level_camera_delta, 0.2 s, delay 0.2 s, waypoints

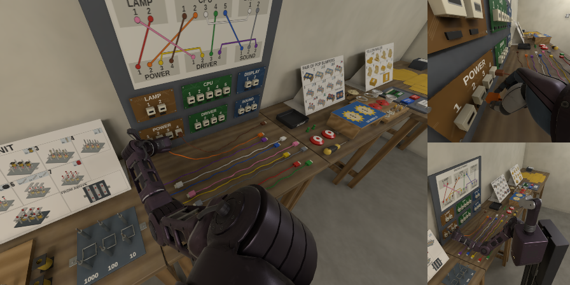R -228 528 562, -27 72 64, 90 -5 44, 8, tips 11 25 104, 14 52 106, 6 38 53, -9 37 47, -18 35 42. Base. Head -65 43. Camera 1496, 0 68 73, 100 0 0

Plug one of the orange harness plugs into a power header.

R503500495500500500492t502513497i501486495m500500500r500500500l500500500 B500500500 E501500
